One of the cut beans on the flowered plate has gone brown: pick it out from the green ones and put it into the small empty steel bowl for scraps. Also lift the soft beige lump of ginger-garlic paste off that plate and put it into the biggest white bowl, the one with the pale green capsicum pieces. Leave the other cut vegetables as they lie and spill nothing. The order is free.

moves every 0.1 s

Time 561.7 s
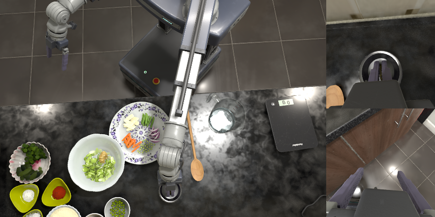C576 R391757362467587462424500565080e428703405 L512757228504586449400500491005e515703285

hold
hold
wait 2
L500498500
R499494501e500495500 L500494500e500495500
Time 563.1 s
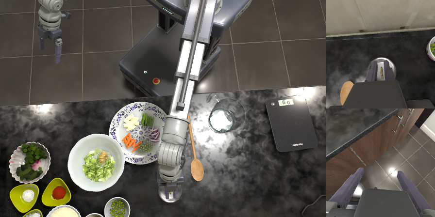C576 R391738362466586461424500565080e429686406 L512738228504585447400500491014e515686286

R500473500e500477500 L500472500e500477501
R500476501e498477498 L500476501e500477498
R500484501e498482497 L500483501e500482497
hold
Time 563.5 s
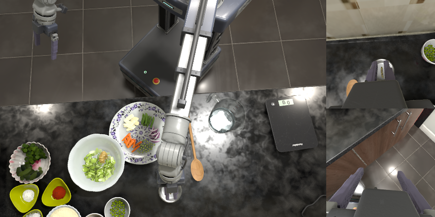C576 R391730363467586462424500565080e428676405 L512730228504586448400500491014e515676285

hold
R500500500
hold
hold
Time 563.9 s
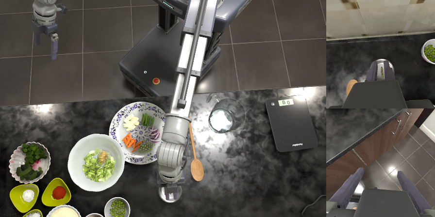C576 R391730363467587462424500565080e428676405 L512730228504586449400500491014e515676285

hold
hold
hold
hold
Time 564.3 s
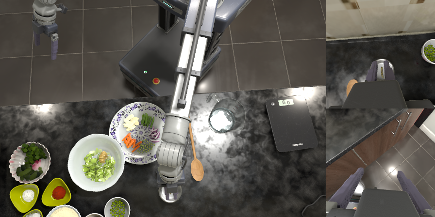C576 R391730363467586462424500565080e428676405 L512730228504586449400500491014e515676285

done
